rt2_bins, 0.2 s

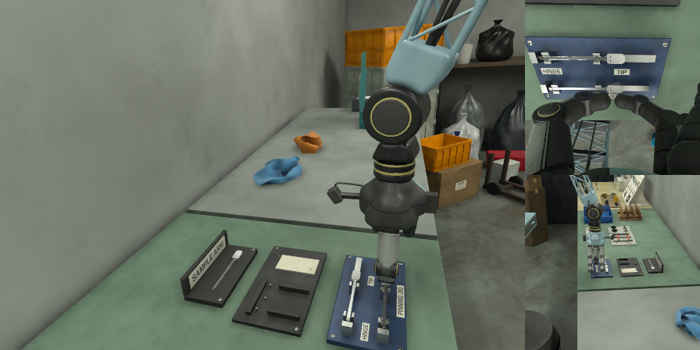R 569 -92 53, 0 0 -100, 11 -99 0, 5, tips 0 -15 157, 30 125 157, 0 13 160, -30 122 160. Camera 494 440 440, 47 -81 -36, -88 -48 -8

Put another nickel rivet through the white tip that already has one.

0 151 128 129 127 128 129 246 128 128 128 128 128 128 128 128 128 128 128 128
